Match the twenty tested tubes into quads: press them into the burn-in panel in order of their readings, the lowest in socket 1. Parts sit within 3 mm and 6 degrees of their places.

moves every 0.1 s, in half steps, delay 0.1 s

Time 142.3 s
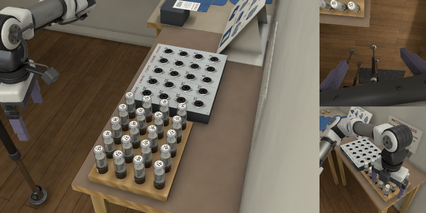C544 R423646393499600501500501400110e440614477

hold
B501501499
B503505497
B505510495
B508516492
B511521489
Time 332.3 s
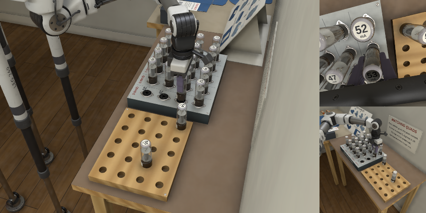C544 R515690471500600500471500404029e486637556

hold
hold
R500510500
R500520500
R500524500
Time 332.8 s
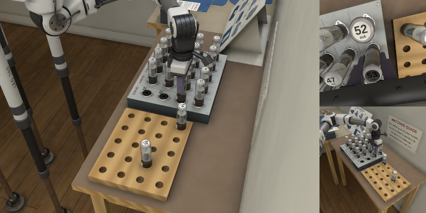C544 R515692471500600500471500404029e486638556

R500522500
R502524500
hold
R502510502
R500498500
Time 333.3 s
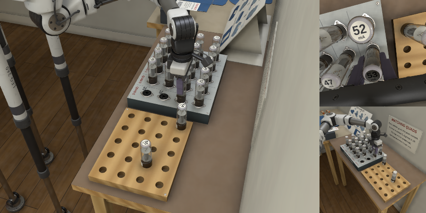C544 R515693471500600500471500404029e486638556

R500496500
R500496500500500500490
hold
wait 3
R500498500500500500513
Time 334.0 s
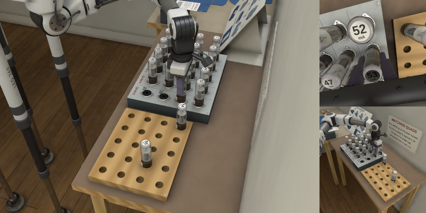C544 R515693471500600500471500404029e486638556

R500500500
R500502500
hold
hold
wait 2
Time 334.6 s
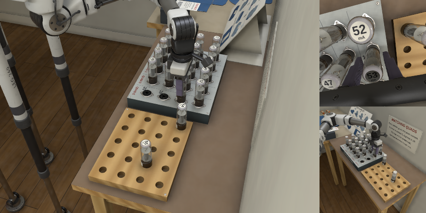C544 R515693471500600500471500404042e486638556

hold
R500480500
R500458500
R500426500
R499410496
R498404477500496500500
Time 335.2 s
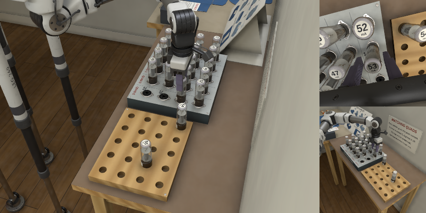C544 R515685471500600500471500404042e486634556

R496420455500494500500
R497460426500492500500
R494502408500492502500
R494538404500492500500
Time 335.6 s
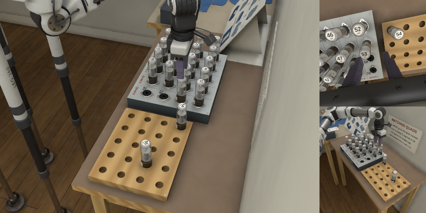C544 R514670463500600500474500404042e489626548

R494554416500492500500
R497556445
R499548473
R499532492
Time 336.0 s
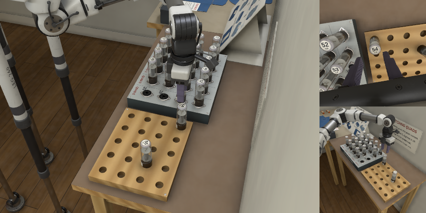C544 R514679446500600500479500402042e495628534

R500516498
hold
hold
hold
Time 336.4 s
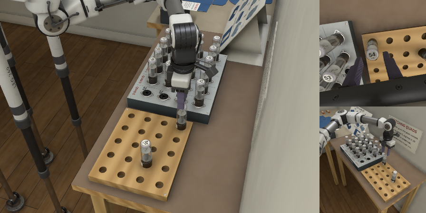C544 R514683445500600500479500402042e495630533

R500518502
R502538502
R502558502
R502562502
R500560502
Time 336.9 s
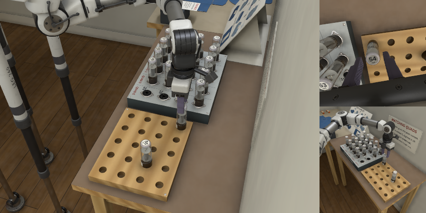C544 R514689445500600500479500402042e496633534

R500550500500500500479e502530502
R500532500e502524498
R500514500
hold
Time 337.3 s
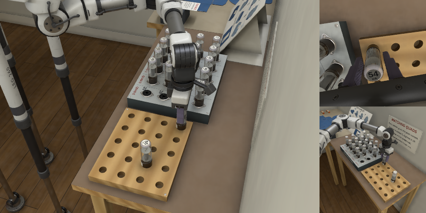C544 R514700445500600500479500402042e496639534

hold
hold
hold
R498484500
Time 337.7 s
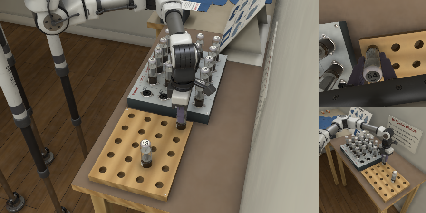C544 R514699445500600500479500402029e496639534

R498462500
R497428504
R494410513
R483412540500502500500
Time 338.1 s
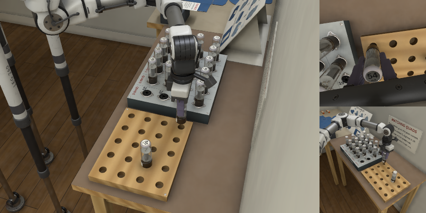C544 R514690446500600500479500402029e496636534

R472430566500506500500
R463448585500508500500
R460462592502510502500
R457476596502508502500
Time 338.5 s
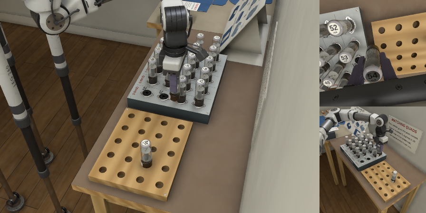C544 R508677459501600499475499403029e491629545

R462488593502508502500
R470510568
R484528536
R494528513
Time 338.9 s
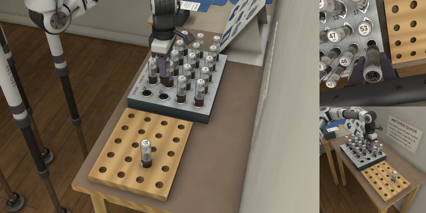C544 R500676475500600500471500404029e481629561

R499514504
R500504500
hold
hold
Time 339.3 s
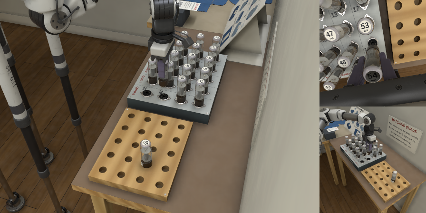C544 R500679476500600500471500404029e480631563

hold
hold
R502518500
R502536502
R502548502
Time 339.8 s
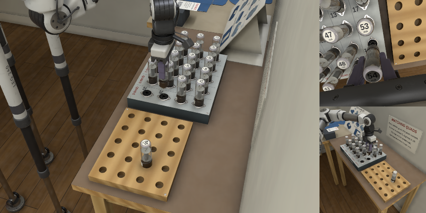C544 R500681476500600500471500404029e481631563

R500546502
R500534500
R500522500
R500516500
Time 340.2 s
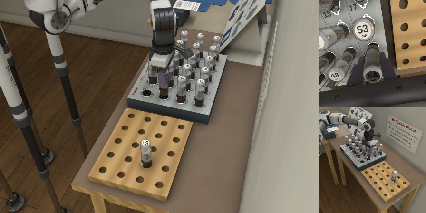C544 R501689476500600500471500404029e481636564

R500514500
R500508500
hold
hold
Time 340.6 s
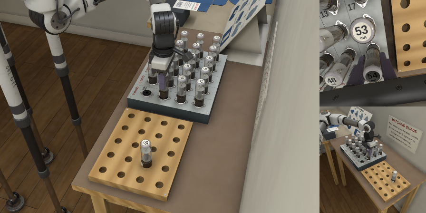C544 R501691476500600500471500404029e481637564

R500510500
R500520500
R500524500e500518502
R500522502e500518502
R500524502
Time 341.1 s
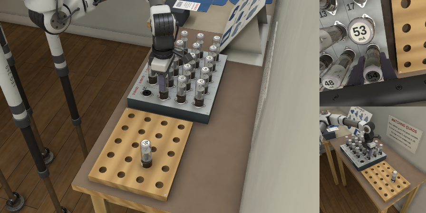C544 R500692475500600500471500404029e481638563

R500522502
R500510502
R500498502
R500496502
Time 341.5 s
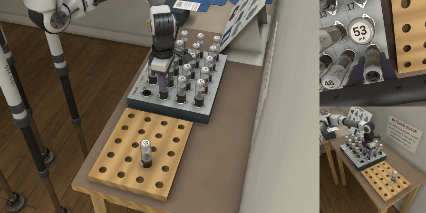C544 R500692475500600500471500404029e481639564

hold
hold
R500498502500502500513
R500500502
hold
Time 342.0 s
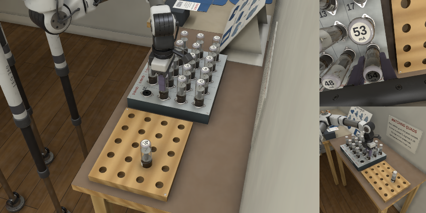C544 R500692475500600500471500404029e481639564

hold
R500502500500500500500
hold
hold
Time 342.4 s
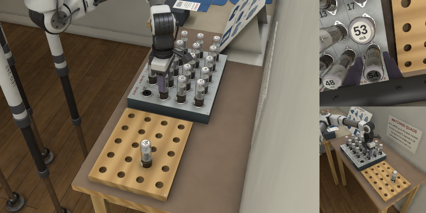C544 R500693476500600500470500405042e481639564

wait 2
R500478500
R500452500
R500420498500498500500
R499404494
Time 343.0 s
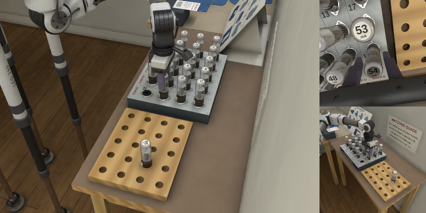C544 R500688476500600500470500405042e481637564

R493406468500494500500
R486424439500492500500
R479458409500490500500
R476488394500490500500
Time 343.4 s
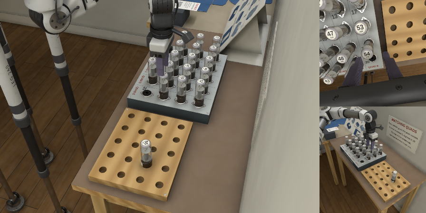C544 R499671470500600500474500404042e483626558

R475512388500488502500
R475518388500488500500
R475522388498488500500
R474522390498488500500
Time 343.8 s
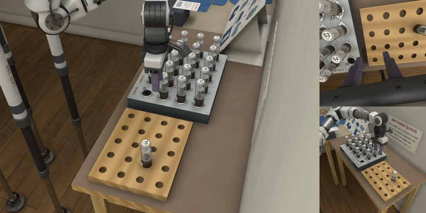C544 R495671449500600500481500402042e493622538

R475522388498488500500
R475524388498488500500
R476526390498490500500
R477528399498490500500
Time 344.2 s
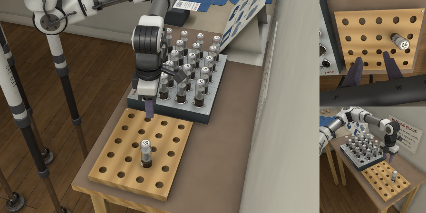C544 R490675426500600500489500401042e497622516

R483532422
R488532449498496500500
R496524477
hold
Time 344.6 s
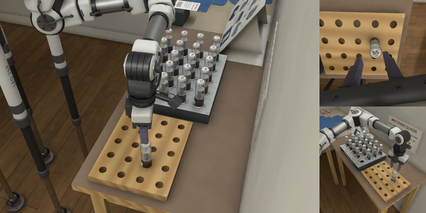C544 R487682410500600500494500400042e498624499

R500504500
hold
hold
hold
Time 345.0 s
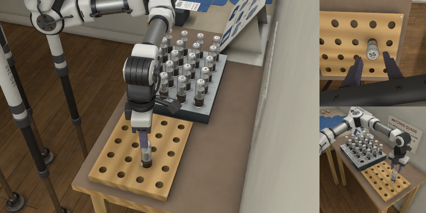C544 R486683409500600500495500400042e498625499

R502518500
R502538500
R502556500
R502560500
R500558500
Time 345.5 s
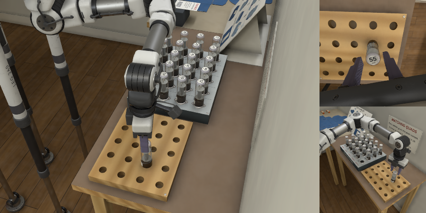C544 R487690409500600500495500400042e499628499

R500550500500500498479
R500532500
R500514500500500500500
hold
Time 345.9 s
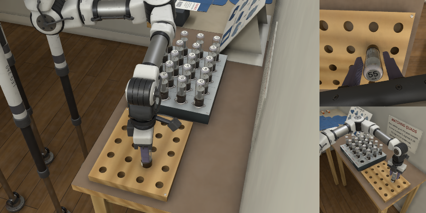C544 R487699409500600500495500400042e499633498

hold
hold
hold
R500480502
R500456502
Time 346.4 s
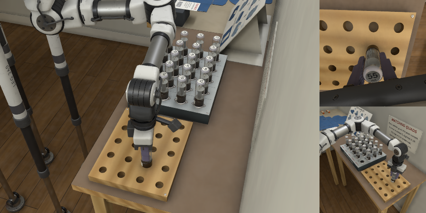C544 R487700409500600500495500400029e499633498

R499424508
R499410520500502500500
R499420555500504500500
R501444585500508500500
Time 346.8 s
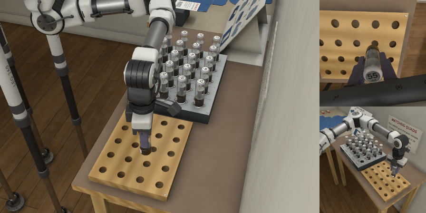C544 R487685412500600500494500400029e498627501

R502466608502510500500
R501476612502512502500
R499484613502512502500
R501486614502512500500
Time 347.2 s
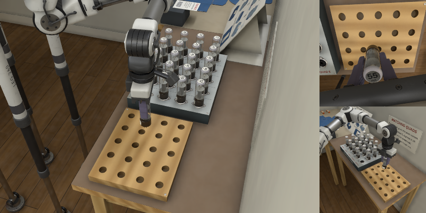C544 R486678433500600499487499401029e497622520

R500486616502512500500
R500486616502514500500
R500486616502514502500
R501488614502512502500e448522611
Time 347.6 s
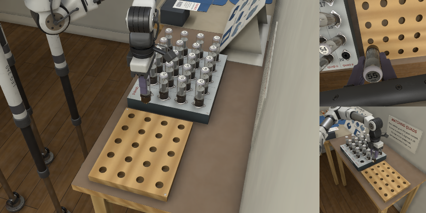C544 R486675455501600500478500402029e491623543

R501496614502510502500
R502506608502510500500
R500520579
R500532545
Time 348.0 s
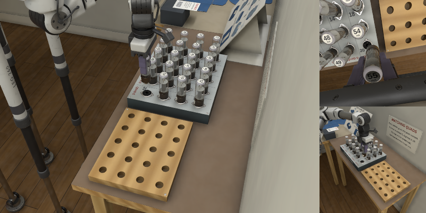C544 R486674477500600500471500404029e479628564

R501528516
R501514504
R500502500
hold
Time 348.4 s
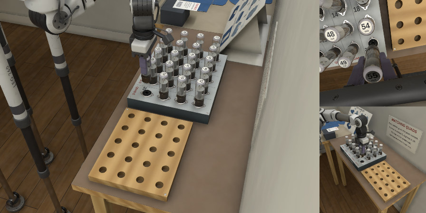C544 R486679481500600500471500404029e475631569

hold
hold
R500500500
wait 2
R500520498
R500538498
R500550498
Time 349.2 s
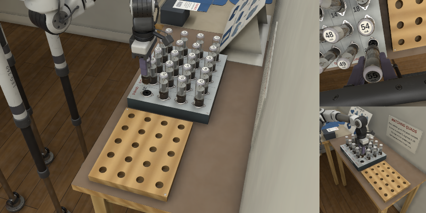C544 R486681481500600500471500404029e475632569

R502546500
R500534500
R500522500
R500516500
